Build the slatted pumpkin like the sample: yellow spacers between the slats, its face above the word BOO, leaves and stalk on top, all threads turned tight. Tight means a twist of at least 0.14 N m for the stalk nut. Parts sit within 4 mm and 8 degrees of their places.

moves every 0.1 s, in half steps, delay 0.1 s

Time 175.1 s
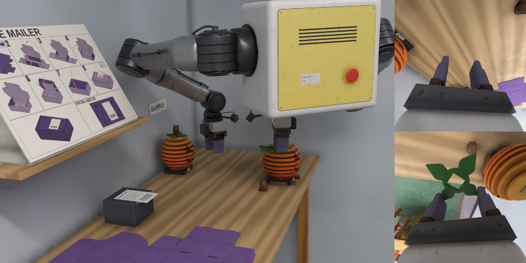C514 R564602612499600500502500600066e637568648 L513614640500600500548500412046e450524606

R535476600500462498500 L610552447500474500500e572560541
R553504616500464500500 L610554447500474500500e573564535
R560520619500468502500 L604550448500476498500e574568527
R557520610500470500500 L595546451500478498500e573564521
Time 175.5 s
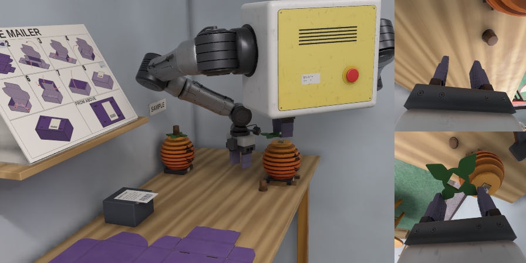C514 R571598633500600500476500597066e648555653 L535625629500600500563500422046e464537614

R544518587502476500500 L572536462500482500500e556550513
R528512559502484500500 L547524476500488500500
R514506528500492500500 L521512487
L505504495
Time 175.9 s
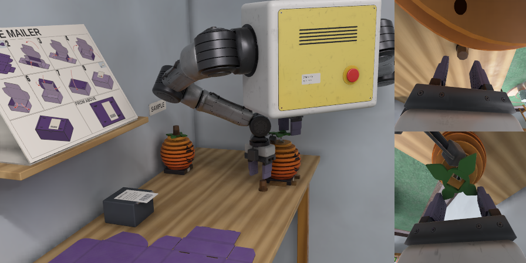C514 R579601649500600500462500592066e660549651 L549632622500600500571500430046e476547617

hold
hold
hold
R498516500
R496532499
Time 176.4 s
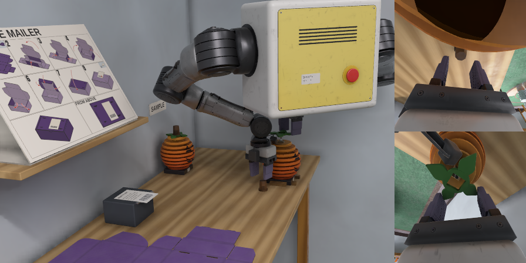C514 R580601649500600500461500592066e661549651 L549632622500600500571500430046e477548617

R496538499
R498532498502502500513
R500518500
hold
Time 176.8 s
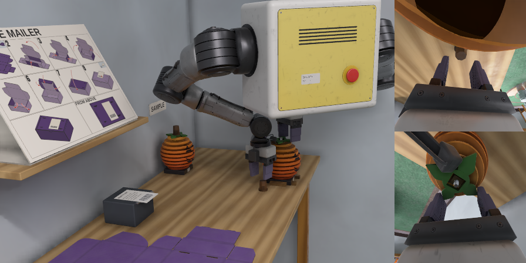C514 R579607649500600500462500592066e660552650 L549632622500600500571500430046e477548617

hold
hold
hold
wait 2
R502480502 L500522500
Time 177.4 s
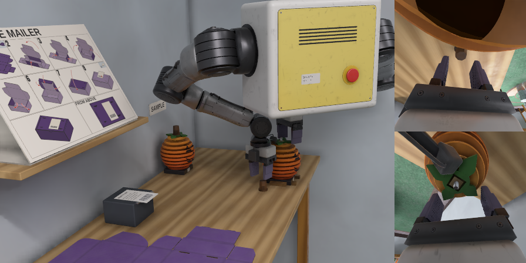C514 R579608649500600500462500593079e660552650 L549632622500600500571500430046e477548617

R511464505 L500546500
R536464513 L500556500
R566478524498500500500 L502548500500500500474
R589490533 L502532500
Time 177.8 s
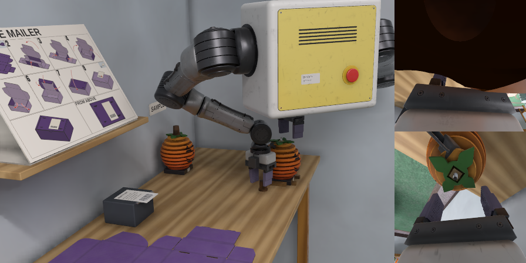C514 R582603650500600501462500593079e663549650 L549639622500600500571500430046e478553616

R600498537
R604502539
R598502538e575460454
R579500530
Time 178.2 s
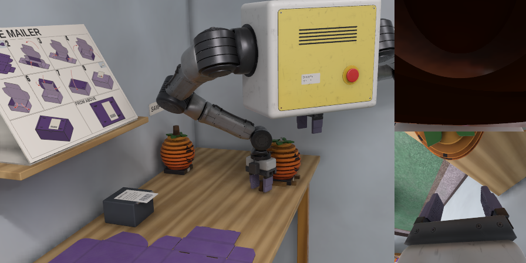C514 R602602658500600500462500593079e680542641 L549643622500600500571500430039e479556615

R555498523
R528500511
L498500500
R500500500 L498500500500500500494
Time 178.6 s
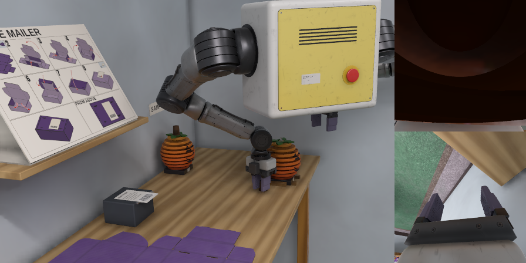C514 R614602663500600500462500593079e689538635 L549643622500600500571500430025e479556615

hold
L500500500
hold
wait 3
L500482500
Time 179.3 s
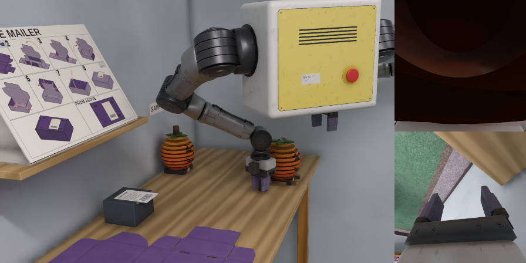C514 R614602663500600500462500593079e689538635 L549643622500600500571500430025e479556615

L500458502500498500500
L498428512500492500500e486452514
L497406521500484500500e482438516
L496390529500478500500e480432515
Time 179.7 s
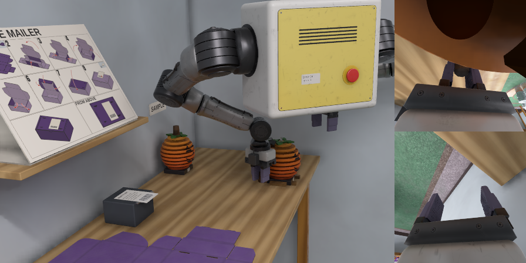C514 R614602662500600500462500592079e689537635 L549633623500600500574500432025e477551616

L496386533498474500500e479432511
L501384536498472500500e485434510
L509386539500472500500e493436511
L534402544500470500500e523448519
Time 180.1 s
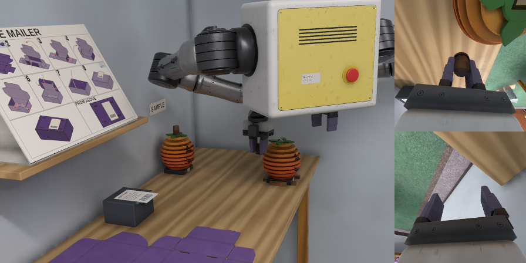C514 R614602663500600500462500593079e689537635 L549609630500600500585500447025e473536619

L559420549500468500500e548462526
L583450548500468500500e575482531
L590476543500472500500e588500529
L575494531500480500500e575508520
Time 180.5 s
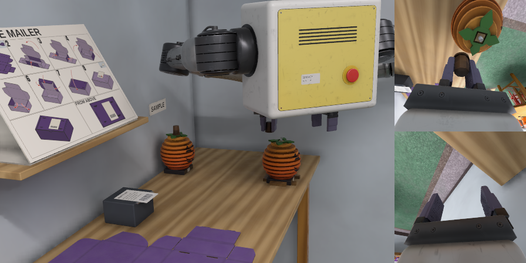C514 R614602663500600500462500593079e689538635 L561595640500600500595500467025e481528623

L549500520500488500500e550506512
L523500509
hold
L500500500
